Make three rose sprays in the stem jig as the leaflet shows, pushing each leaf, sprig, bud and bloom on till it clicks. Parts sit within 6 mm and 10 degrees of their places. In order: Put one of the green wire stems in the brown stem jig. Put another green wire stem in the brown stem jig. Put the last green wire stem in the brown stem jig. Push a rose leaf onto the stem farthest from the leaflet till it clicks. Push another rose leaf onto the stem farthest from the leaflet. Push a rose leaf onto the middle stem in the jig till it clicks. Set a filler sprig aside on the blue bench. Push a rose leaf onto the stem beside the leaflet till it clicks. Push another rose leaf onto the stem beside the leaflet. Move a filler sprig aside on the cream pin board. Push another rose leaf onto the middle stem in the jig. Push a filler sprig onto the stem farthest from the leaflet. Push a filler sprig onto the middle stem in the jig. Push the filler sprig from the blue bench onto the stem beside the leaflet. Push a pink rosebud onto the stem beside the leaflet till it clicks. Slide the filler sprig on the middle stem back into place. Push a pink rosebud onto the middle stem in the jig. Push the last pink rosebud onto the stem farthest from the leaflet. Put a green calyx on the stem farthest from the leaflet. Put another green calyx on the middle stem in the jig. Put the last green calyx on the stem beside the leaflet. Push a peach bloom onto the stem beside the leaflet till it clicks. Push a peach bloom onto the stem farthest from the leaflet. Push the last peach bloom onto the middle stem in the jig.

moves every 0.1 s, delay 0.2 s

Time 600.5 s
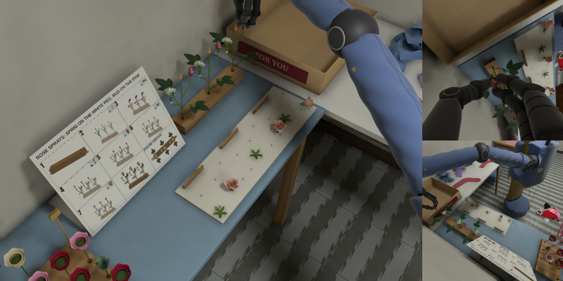C552 R525738567485595473539481410011t500482677i515518679m485512677e586673466

Ri500505500
hold
hold
Ri500500499
Rm500501500
R501497497
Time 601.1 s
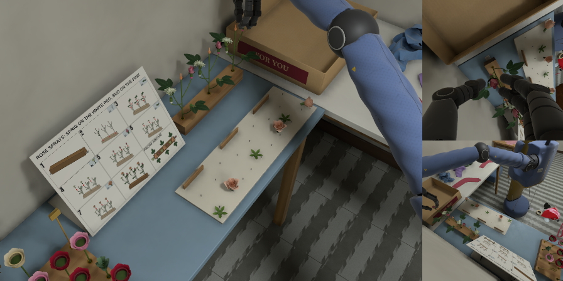C552 R525738567485595473539481410028t500474677i515524678m485524678e586673466

R501495497
R502489498
R502484498
R501482498
R501483498
R502488498
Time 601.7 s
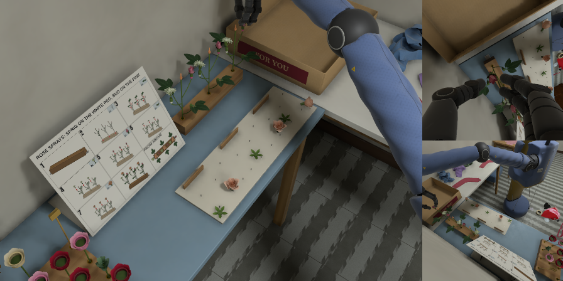C552 R524733567485595473539481410028t500474677i515524678m485525678e586672466

hold
hold
hold
Rt500496502i500505502m500504502
Rt500480505i500521505m500521505
Rt500460506i500539505m500544505
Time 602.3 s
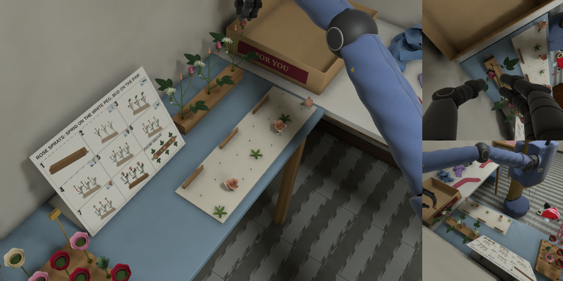C552 R524730567485595473539481410029t500473677i515525678m485525678e585673466

Rt500446500i500555500m500552500
Rt500456496i500543497m500546495
Ri500529495m500528494
Rt500485495i500513496
hold
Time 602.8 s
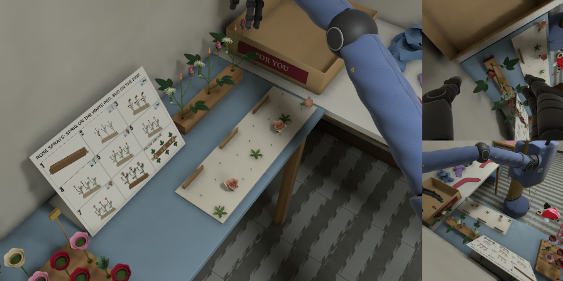C552 R524730567485595473539481410152t500413679i515586680m485588679e585673466

Rt500497499i500502499m500501500
R502497496t500509500i500492500m500491500
R504494493501499500500t500513500i500489500m500488500
R507489488501498500500t500511499i500490499m500490499
R510486483502496499500t500509499i500491499m500491499
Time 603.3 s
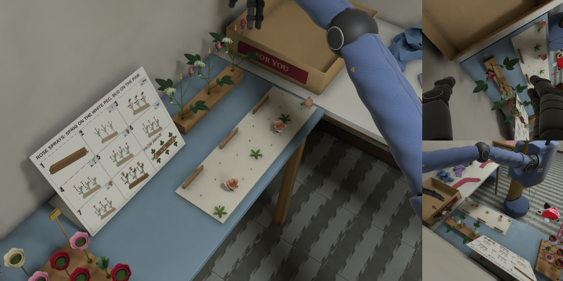C552 R525730566486595474539481410144t500416677i515582679m485582679e586670465

R512486480502495499500t500507499i500490499m500490499
R513488479502494499500t500507500i500488500m500489500
R514492479502495499500t500506500i500488500m500489500
R514496478502495499500t500507500i500488500m500488500
R515500477502495499500t500507500i500488500m500488500
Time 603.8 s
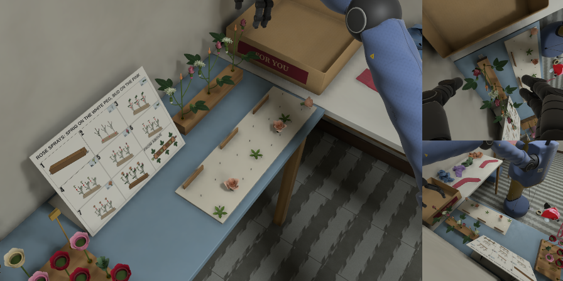C552 R531724557489596476546484413116t500428676i515566678m485567678e594651457

R514503478502495498500t500508500i500488500m500488500
R513506479502495498500t500508500i500488500m500488500
R512508480502495499500t500509500i500488495m500488496
R513510481502495499500t500509500i500488490m500488491
R513511481502495499500t500510500i500487483m500487485
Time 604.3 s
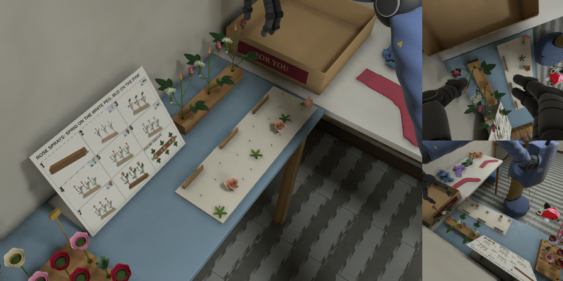C552 R537728546493597479554486417086t500439676i515548677m485548677e604636450

R512513481501495499500t500509500i500489487m500489486
R511514482501495499500t500512493i500496492m500496492
R511516483502495499500t500512488i500498497m500497496
R510516483502494499500t500512484
R510516483502494499500t500509491i500498500m500500499
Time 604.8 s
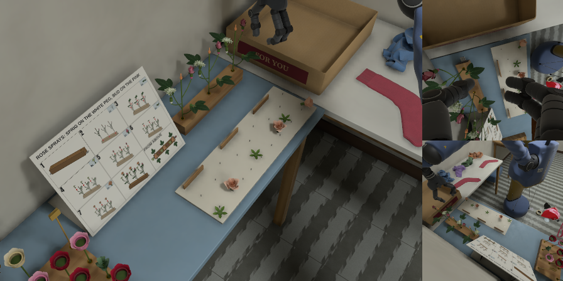C552 R543736537496598482561488422055t500457671i515534660m485534661e612630447

R510516484502495499500t500503502i500497500m500498499
R511517483502495500500t500496505i500499500m500499500
R510517484502495500500t500501498i500501500e511502504
R510517484502495500500t500500497i500500499m500499500
R510517485502495499500t500503495i500498499m500498499
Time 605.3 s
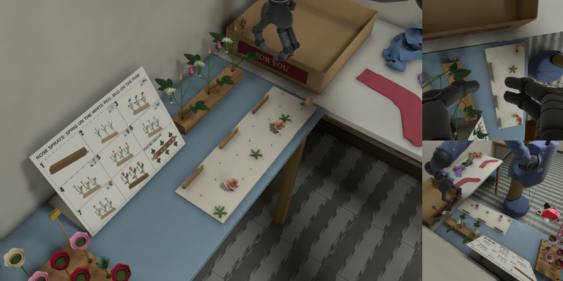C552 R548745529498599485569490428048t500462665i515532660m485532660e619626445

R510518485502495499500t500500498i500499500m500500499
R509518485502495500500t500502497i500499500m500499499
R509518484502495500500i500502501m500501501
R510518484502495500500m500501501
R509518485503495500500
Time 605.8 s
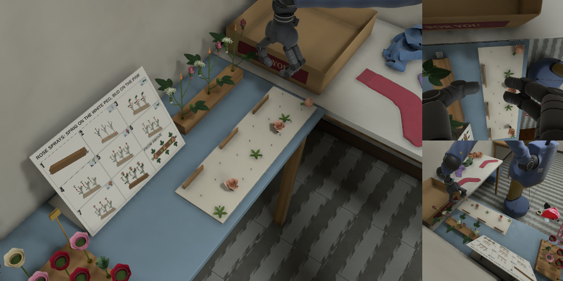C552 R553756522500599489575493434043t500465659i515531660m485531659e625624444

R509518485502496500500
R509517485502496500500
R509517485502495500500
R510517484503494500500
R510518484503494500500
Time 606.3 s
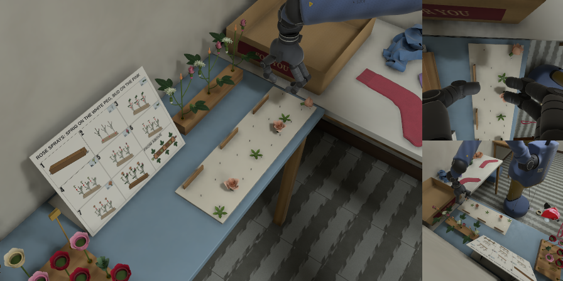C552 R558766514501600493580495441044t500466659i515532660m485532660e629623444

R510518484502494500500
R510517485502495500500
R508514487502496500500
R506510489501497500500
R504505493
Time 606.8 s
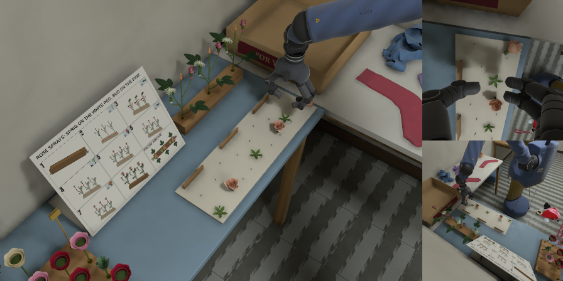C552 R563776506501600498586498449044t500466659i515532660m485532660e631622443

hold
hold
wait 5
R500498500
hold
hold
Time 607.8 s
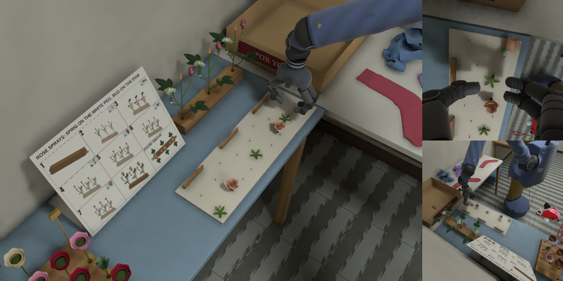C552 R563777506501600498586498450044t500466659i515532660m485532660e632623443

R501499500
R500503499
R498508497
R497515494
R496520493
R497520495
